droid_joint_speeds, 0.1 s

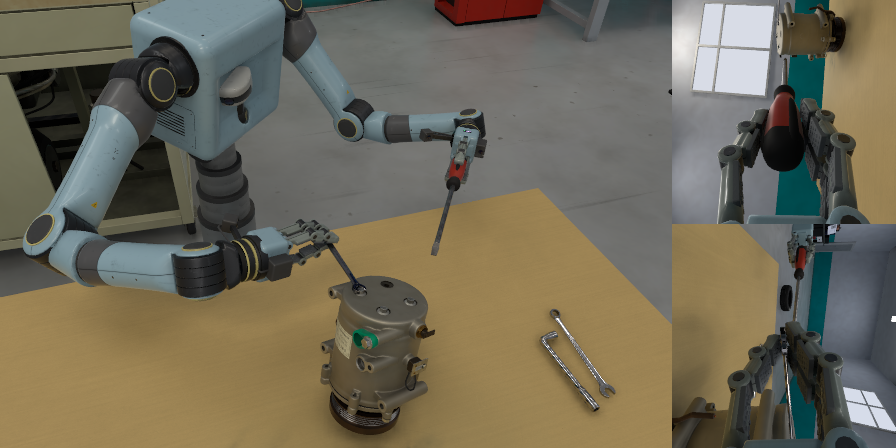R joints 23 64 96 131 -68 25, 523 -346 206, 39 88 -26, 9 24 97, 5. L joints 44 1 73 93 -79 18, 633 23 155, 17 -98 10, 2 -10 -99, 30. Torso joints 271. Camera 851 -938 824, -35 67 -65, 88 47 1

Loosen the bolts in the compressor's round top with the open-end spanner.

[0.10, 0.16, 0.08, 0.12, 0.05, 0.10, 1.00, 0.04, -0.01, 0.26, -0.06, 0.02, 0.25, 0.99, -0.063]
